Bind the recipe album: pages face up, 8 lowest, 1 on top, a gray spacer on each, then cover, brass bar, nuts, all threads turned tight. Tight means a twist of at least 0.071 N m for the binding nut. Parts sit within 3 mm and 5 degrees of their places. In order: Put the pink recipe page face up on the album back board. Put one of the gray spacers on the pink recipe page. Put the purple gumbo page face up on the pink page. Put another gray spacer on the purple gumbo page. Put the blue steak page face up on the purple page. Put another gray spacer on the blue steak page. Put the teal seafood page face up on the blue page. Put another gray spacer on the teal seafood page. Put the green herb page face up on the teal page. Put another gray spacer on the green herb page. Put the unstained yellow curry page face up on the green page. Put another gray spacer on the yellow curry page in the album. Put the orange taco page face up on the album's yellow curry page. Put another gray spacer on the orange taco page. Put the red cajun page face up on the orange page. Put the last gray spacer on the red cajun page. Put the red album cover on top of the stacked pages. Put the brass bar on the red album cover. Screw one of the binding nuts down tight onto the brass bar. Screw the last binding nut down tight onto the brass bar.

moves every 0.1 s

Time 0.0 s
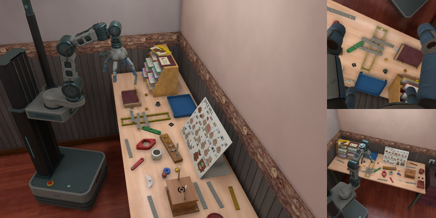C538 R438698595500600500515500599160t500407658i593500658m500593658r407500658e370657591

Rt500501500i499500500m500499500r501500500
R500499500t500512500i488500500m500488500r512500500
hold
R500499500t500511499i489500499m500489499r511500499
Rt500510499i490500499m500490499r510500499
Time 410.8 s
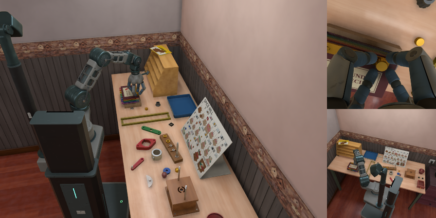C538 R455772651500600500476500403032t500475657i526500657m500525657r475500657e410678601

hold
R500499500500495500500t500499501r498500501
R500499499500488500500
R500500499500475500500
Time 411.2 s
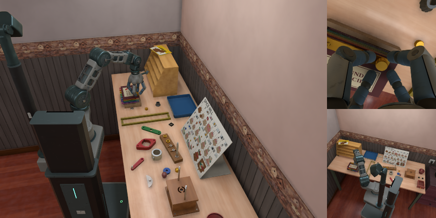C538 R455772651500600500489500401036t500473658i527500657m500528657r472500658e410678601

R500500499500461500500e499501500
R500500500500452500500
R500500500500448500500
R500500500500447500500
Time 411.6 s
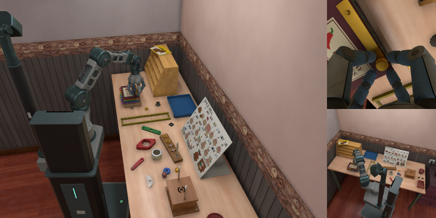C538 R455772650500600500556500417036t500473658i527500657m500528657r472500658e410678601

R501500500500448500500
R499500501500448500500
R500500500500448500500
R500500500499448500500
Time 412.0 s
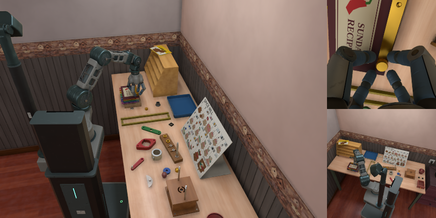C538 R455772650500600500598500478036t500473658i527500657m500528657r472500658e412677601

R500499500499448500500
R500500500500448500500
R500500500500448500500
R500500500500448500500
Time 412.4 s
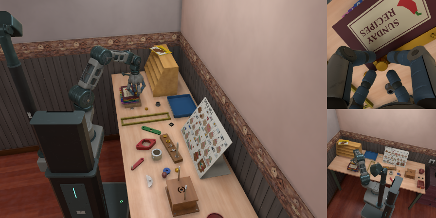C538 R455772651500600500585500552036t500473658i527500657m500528657r472500658e413675601

R500500500499448500500
R500500500500448500500
R500500500500448500500e501500500
R500500500499448500500
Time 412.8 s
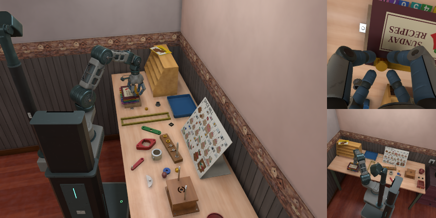C538 R455772651500600500526500597036t500473658i527500657m500528657r472500658e414674600

R500500500499448500500
R500500499500448500500
R500500499500448500500
R499500500499448500500
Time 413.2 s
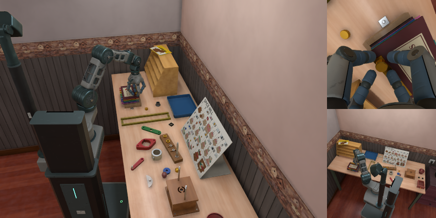C538 R455772650500600500452500588036t500473658i527500657m500528657r472500658e415673600

R500499501499448500500
R501500500500448500500
R500500500500447500500
R500500500500447500500
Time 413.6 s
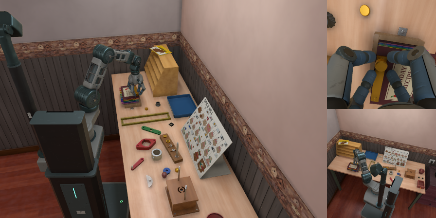C538 R455772650500600500404500529036t500473658i527500657m500528657r472500658e417672600

R500500500500448500500
R500500500500449500500
R500499500500448500500e501499500
R500500500499453500500t500505500i490500501m500495500r506500500
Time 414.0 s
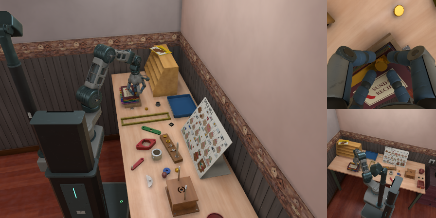C538 R455772650500600500410500456036t500473658i527500657m500528657r472500658e418671599

R500500500500464500500
R500500500500477500500t500506500i496500500m500495500r506500500
R500500500500490500500t500506500i496500500m500495500r506500500
R499500500i500500499m500495500
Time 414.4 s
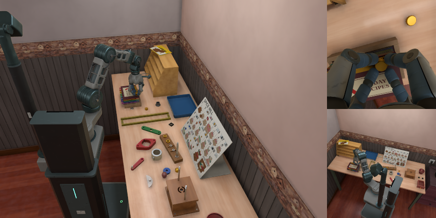C538 R455772650500600500426500433023t500480658i520500658m500522657r479500658e419671599

Rt500502499i496500499m500498499r503500499
Rt500504497i491500496m500495497r506500496
R500500500m500494497r508500496
hold
R500500500500504500500
R500500500500512500500
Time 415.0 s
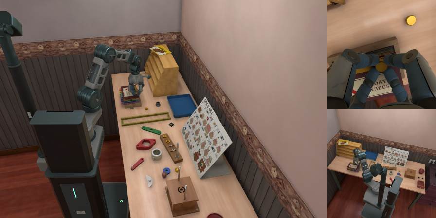C538 R455772650500600500425500434020t500481657i519500657m500520657r480500657e419671599

R500500500500525500500i492500496
R500500500500539500500r508500496
R500500500500549500500t500504499i490500496m500493497r509500496
R500500500501552500500t500505498i490500495m500492496r510500495
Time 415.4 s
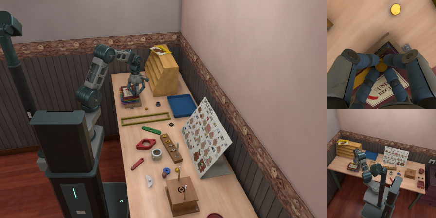C538 R455772650500600500402500480020t500481657i519500657m500520657r481500657e418672599

R500500500501552499500i489500495
R500500500500552500500
R500500500500553500500
R500500500500553500500m500493497
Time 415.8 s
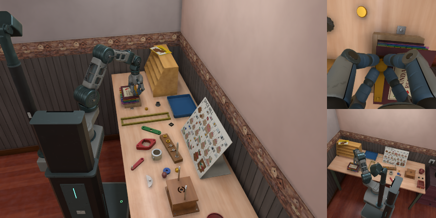C538 R455772650500600500416500554019t500481657i518500657m500519656r481500657e416672600

R500500500500552500500
R500500500500552500500
R500500500500552500500
R500499500501552500500
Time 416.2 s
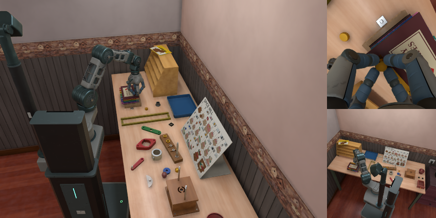C538 R455772650500600500476500597019t500481657i518500657m500519656r481500657e415673600

R500499500501552500500
R500500500500552500500e495505501
R500500500500553500500
R500500500500553500500
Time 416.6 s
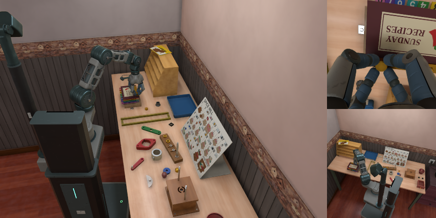C538 R455772651500600500550500586019t500481657i518500657m500519656r481500657e413675601

R500500500501552500500
R501500500501552500500
R500500500500552500500
R500500500500552500500
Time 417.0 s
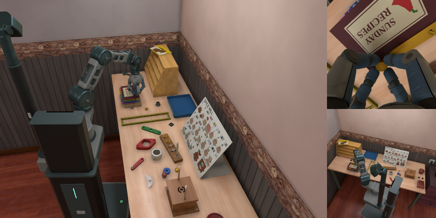C538 R455772651500600500596500527019t500481657i518500657m500519656r481500657e412676601

R500500500500552500500
R500499499501552500500
R500500500501553500500
R500500500500553500500
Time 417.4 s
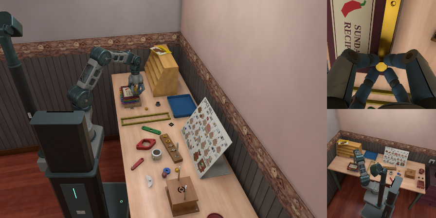C538 R455772650500600500588500453019t500481657i518500657m500519656r481500657e412677601

R500500500500552500500
R500500500500552500500
R500499500501552500500
R500500500500552499500
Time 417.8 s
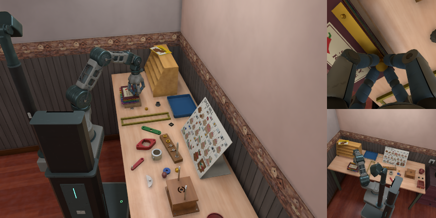C538 R455772650500600500531500405019t500481657i518500657m500519656r481500657e411678601

R500500500500547499500t500502499i494500497m500496498r505500498
R500500500500537500500t500501500i501500500m500501500r501500500e496504500
R500499500501523500500t500498500i502500500m500502500r498500500
R499500500500510500500t500496500i504500500m500504500r496500500
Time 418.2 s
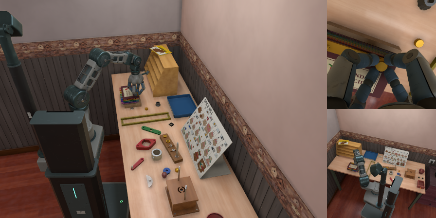C538 R455772650500600500477500403021t500480657i520500658m500521657r480500657e410679601

R500500500t500493500i507500500m500507500r493500500
Ri507500500m500505500
Rt500496500i505500500
R500500500500499500500m500502501
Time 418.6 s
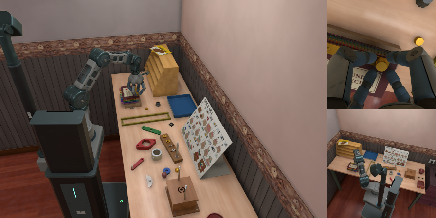C538 R455772650500600500475500403033t500474657i527500657m500526657r474500657e410679601

R500500500500492500500t500499500
R499500500500482500500
R499500500500466500500
R500500500500453500500
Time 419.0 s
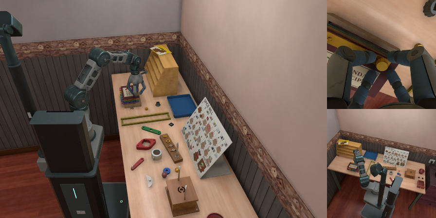C538 R455772651500600500502500400035t500473657i527500657m500528658r473500657e410678601

R501500500500446500500
R500500500500445500500
R500500500500445500500
R500499501500444500500
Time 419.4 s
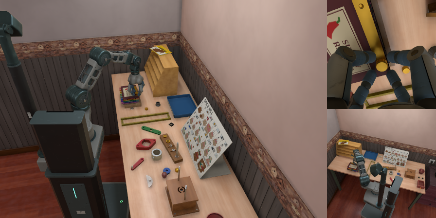C538 R455772651500600500573500432036t500473657i527500657m500528658r473500657e411677601

R500500500499444500500
R500500499499445500500
R500500500500445500500
R500500500500445500500e500500499
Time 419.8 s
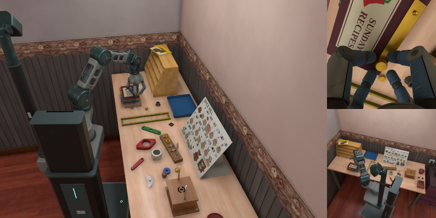C538 R455772651500600500600500506036t500473657i527500657m500528658r473500657e412676601

R500500500500445500500
R499500500499445500500
R501499500499444500500
R500500500499444500500
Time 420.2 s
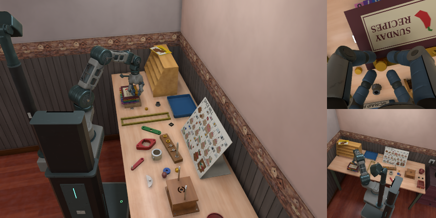C538 R455772651500600500564500577036t500473657i527500657m500528658r473500657e413675601

R500500500500445500500
R500500500500445500500
R500500500500445500500
R500500500499445500500
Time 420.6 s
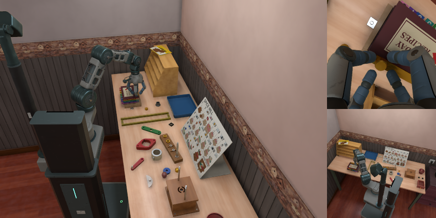C538 R455772651500600500489500599036t500473657i527500657m500528658r473500657e414674600

R500500500499445500500
R500500500500444500500
R500500500500444500500
R500500500500445500500e501499500
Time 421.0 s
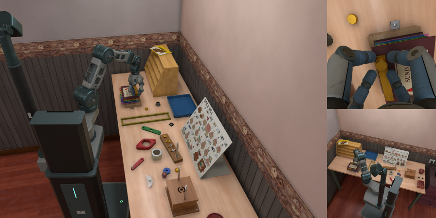C538 R455772651500600500420500560036t500473657i527500657m500528658r473500657e416672600

R500500500500445500500
R500500500500445500500
R500500500500445499500
R500500500500447499500t500505501i495500500m500495500r505500500
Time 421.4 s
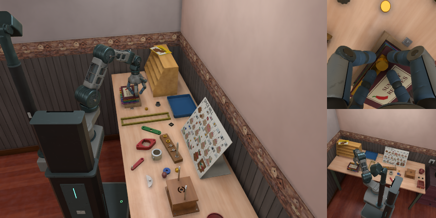C538 R455772651500600500401500484036t500473657i527500657m500528658r473500657e417672599

R499499500499456500500t500509501
R500499500499468500500t500504500m500495500
R500500500500482500500t500505500i495500500m500495500r505500500
Ri495500500m500495500r505500500
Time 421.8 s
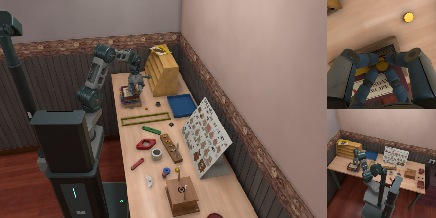C538 R455772651500600500421500439024t500479658i522500657m500522658r478500657e419671599

R500500500t500501499i499500499m500498499r501500499
Rt500504497i495500497m500495497r504500497
Rt500506496i492500495m500491495r507500496
R500500500500505500500t500505498i492500496
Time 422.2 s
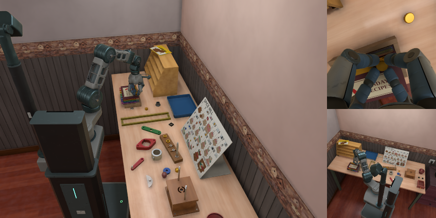C538 R455772651500600500421500439019t500482656i520500656m500520657r482500656e419671599

R500500500500512500500t500503499i495500498m500494498r504500499
R500500500500525500500
R500500500500540500500
R500500500501550500500t500504499i494500498m500493497r505500498
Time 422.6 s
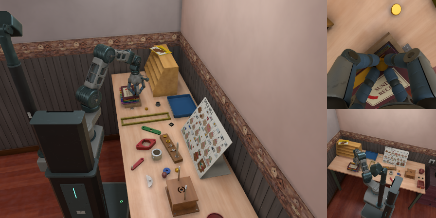C538 R455772651500600500402500479019t500481657i520500656m500519657r482500656e418672599

R499500500501554500500t500505498i493500497m500492496r506500497
R499500500500555500500t500506498i491500497m500491496r507500497
R500500500500554500500
R500500500500554500500m500492496
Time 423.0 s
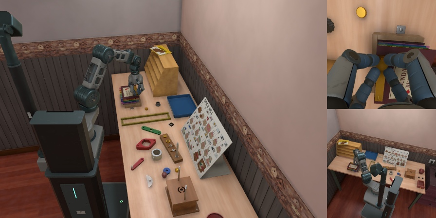C538 R455772650500600500417500555018t500482657i519500657m500519656r483500656e416672600

R500501500500554500500i492500496
R500501501500554500500t500503499i496500498m500496498r503500499
R500501501501554500500e494505502
R500501501501548500500
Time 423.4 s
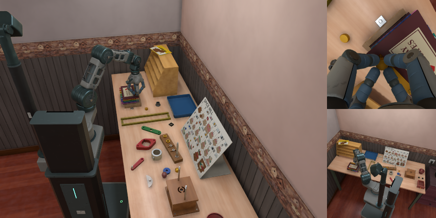C538 R455772650500600500480500598017t500482657i519500656m500518656r483500656e414673600

R499501501501538500500
R499502501500530501500
R499501501500527501500
R499501501500527500500
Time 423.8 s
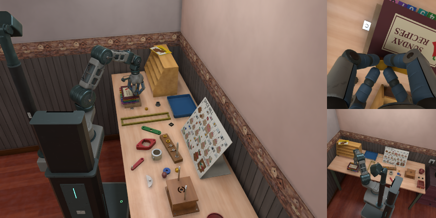C538 R455772650500600500525500597017t500482657i519500656m500518656r482500656e414674601

R499501501500527500500
R500501501500526500500
R500502501501526500500
R500502500501527500500t500504498i497499499m500497499r504499498
